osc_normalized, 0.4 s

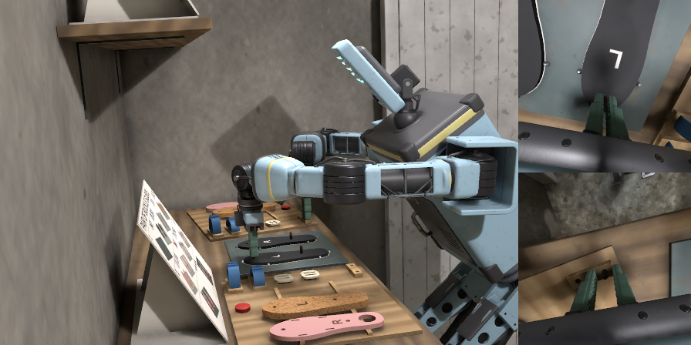R 377 -278 36, 0 0 -100, 0 100 0, 24. L 598 41 39, 0 0 -100, 0 100 0, 6. Base. Camera 793 1574 559, -14 -97 -19, -99 16 -6

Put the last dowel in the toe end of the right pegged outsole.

[-0.002, 0.000, -0.002, 0.000, 0.000, 0.000, 1.00, 0.000, 0.000, 0.000, 0.000, 0.000, 0.000, 1.00, 0.000, 0.000, 0.000]
